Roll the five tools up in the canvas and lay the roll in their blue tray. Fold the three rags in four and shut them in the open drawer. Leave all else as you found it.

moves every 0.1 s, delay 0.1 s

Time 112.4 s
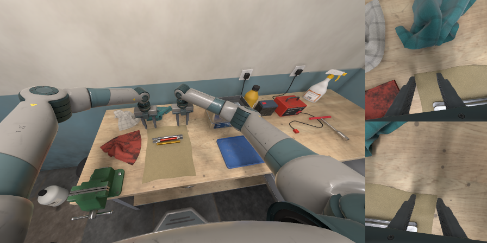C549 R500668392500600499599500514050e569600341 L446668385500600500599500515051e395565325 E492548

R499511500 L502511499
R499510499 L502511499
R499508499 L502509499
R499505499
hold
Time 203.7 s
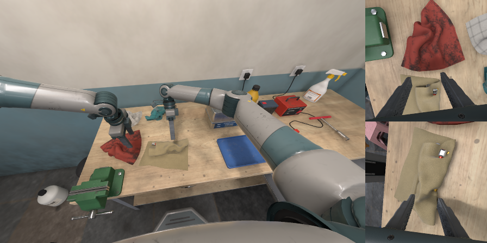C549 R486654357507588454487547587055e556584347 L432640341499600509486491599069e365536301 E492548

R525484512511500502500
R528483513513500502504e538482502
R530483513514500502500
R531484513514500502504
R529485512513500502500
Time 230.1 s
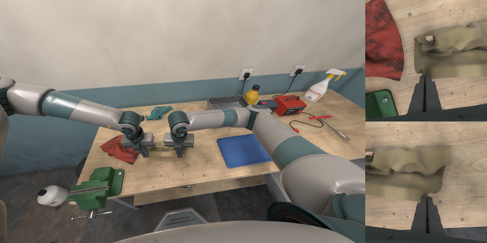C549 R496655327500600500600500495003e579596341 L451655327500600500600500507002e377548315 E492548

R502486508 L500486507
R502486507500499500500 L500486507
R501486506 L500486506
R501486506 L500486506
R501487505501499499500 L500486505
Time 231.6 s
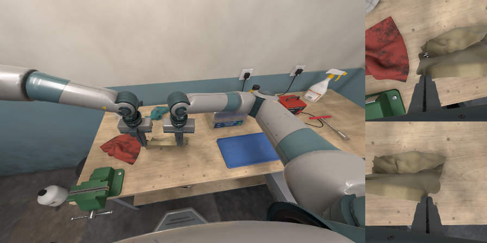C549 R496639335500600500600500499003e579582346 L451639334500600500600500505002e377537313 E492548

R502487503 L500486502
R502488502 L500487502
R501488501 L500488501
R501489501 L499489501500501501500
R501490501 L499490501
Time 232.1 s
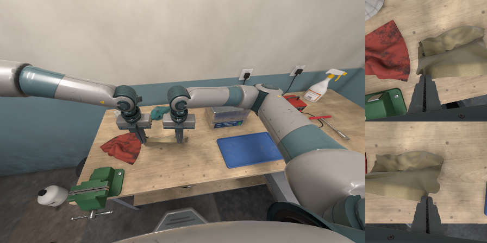C549 R496634336500600500600500500003e580577347 L451634336500600500600500505002e377534312 E492548

R501491501 L499491501
R501493500500499499500 L500492501
hold
R501497499
L500498499501500500500
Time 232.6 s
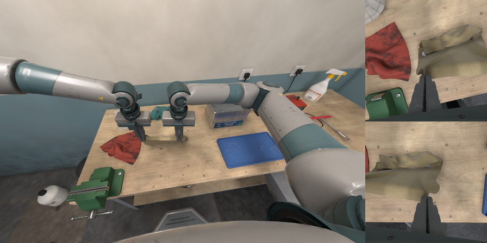C549 R496632337500600500600500500003e580575348 L451632337500600499600500504002e377532311 E492548

L500498499
hold
hold
hold
hold
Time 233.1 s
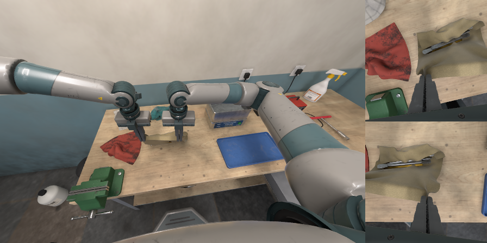C549 R496631337500600500600500500003e579575348 L451631337500600500600500504002e377532311 E492548

hold
hold
hold
hold
hold
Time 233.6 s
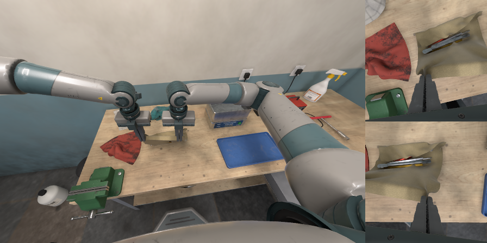C549 R496631337500600500600500500003e579575348 L451631337500600500600500504002e377532311 E492548

hold
hold
hold
hold
hold
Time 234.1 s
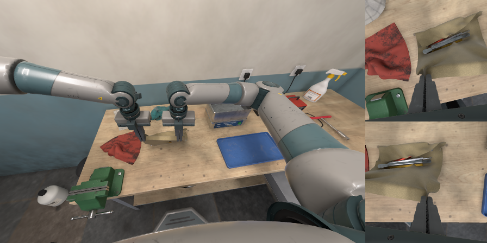C549 R496631337500600500600500500003e579575348 L451631337500600500600500504002e377532311 E492548

hold
hold
hold
hold
hold
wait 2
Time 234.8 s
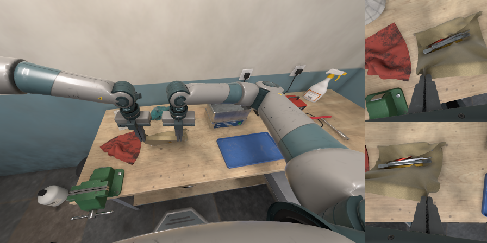C549 R496631337500600500600500500003e579575348 L451631337500600500600500504002e377532311 E492548

hold
hold
hold
hold
hold
hold
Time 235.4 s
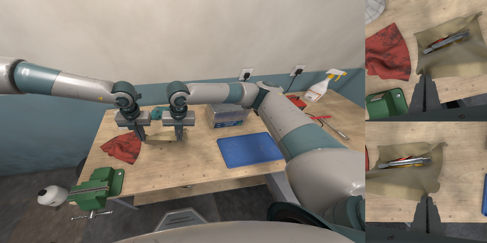C549 R496631337500600500600500500003e579575348 L451631337500600500600500504002e377532311 E492548

hold
hold
hold
hold
hold
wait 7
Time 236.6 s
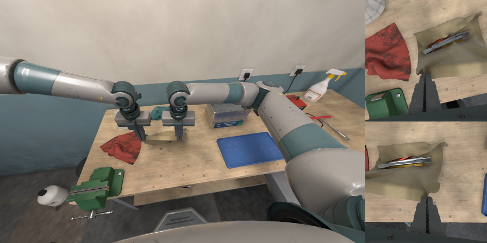C549 R496631337500600500600500500003e579575348 L451631337500600500600500504002e377532311 E492548

hold
hold
hold
hold
hold
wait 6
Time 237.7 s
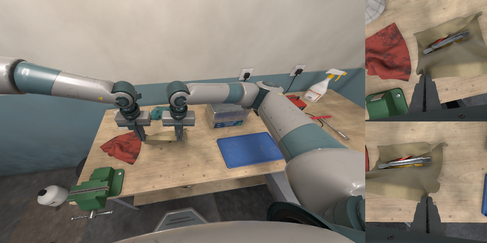C549 R496631337500600500600500500003e579575348 L451631337500600500600500504002e377532311 E492548

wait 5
R502498499
R502497499 L500497499
R502495498 L500495498
R501493498 L500493498
R501492498 L500492497e501493499
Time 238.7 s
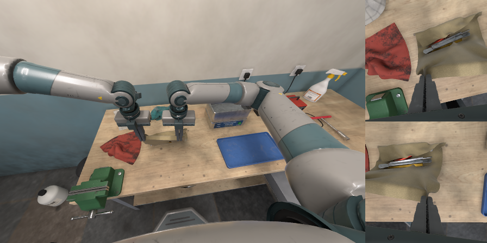C549 R496631337500600500600500500003e580574348 L451631337500600500600500504002e376532311 E492548

R501491498501499500500 L501491497
R502490498 L501490497
R502489498 L501489497500499501500
R502489497 L501488497
R501488497 L501487497
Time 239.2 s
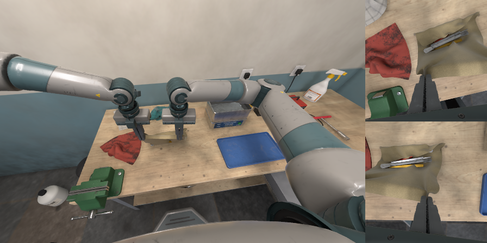C549 R496628337500600501600500501003e580572348 L451628336500600500600500504002e377529310 E492548

R501488497500499500500 L500487497
R501487498e500487502 L500487497
R501487498e500484502 L501487497
R501487498e499481502 L501487497
R501488497500499499500e499481502 L501487497
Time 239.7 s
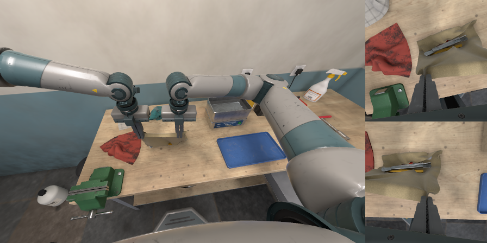C549 R497623336500600500600500502003e580568349 L452623335500600500600500504002e377526309 E492548

R501488497e501483502 L501488497
R501489498 L501489497500499500500
R501489498 L501489498
R501490498 L501489498
R501491498500499500500 L500490498
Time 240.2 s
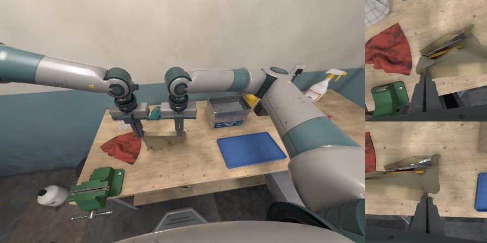C549 R497619336500600500600500503003e579562349 L452619335500600499600500505002e376524308 E492548

R501492498 L500491498
R501493498 L500493498
R501494498 L501494498
hold
hold
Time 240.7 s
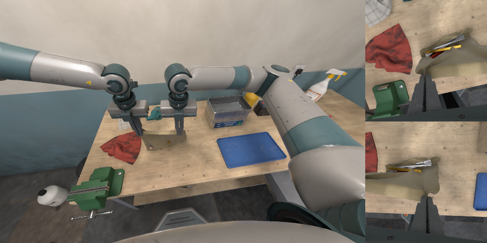C549 R497617336500600500600500504003e579560350 L452616334500600500600500505002e376523308 E492548

hold
hold
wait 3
R501500496499500500500 L501500494500499500500
R502502492498499500500 L502502490498499500500
R503503488497499500500 L503503485497499500500
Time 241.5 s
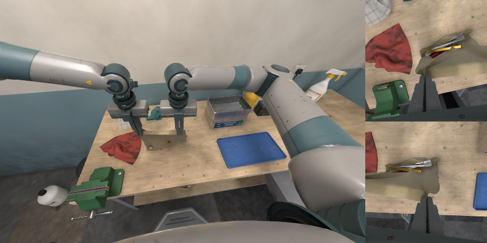C549 R497617335500600499600500504003e579560350 L452616334500600499600500506002e376522308 E492548

R504504485496499499500 L503504482496499500500
R505505483495499499500 L504505479495499499500e501503502
R505505481494498499500 L504505477495499499500
R505506481494498499500 L505506477494499499500
R505507480494498499500 L505506476494499499500
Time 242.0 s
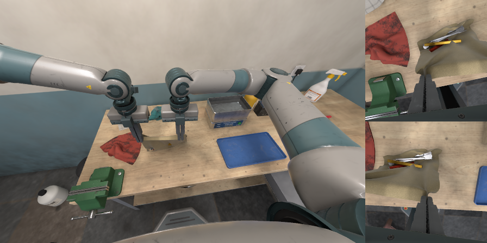C549 R498619329501600493600499506003e580563349 L453619326501600493600500507002e376524308 E492548

R505508480494498499500 L505507476494499500500
R505508481495498500500 L505507477494499500500
R504509482495498500500 L505508477495499500500
R505509482495498500500 L504509478495499499500
R505510483496499499500 L504510480496499499500
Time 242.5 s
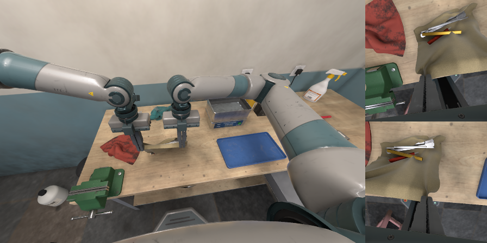C549 R500623323502599486600499508003e580567349 L455622318502599486600500508002e377526309 E492548

R505511484496499499500 L504511481496498500500e504508505
R504513484496499499500 L504512482496499500500e505509506
R505515484496498500500 L505513482497499500500e505509506
R505516484497498500500 L505515482497499500500e503512506
R505517484497499500500 L505516482497498500500e503512506
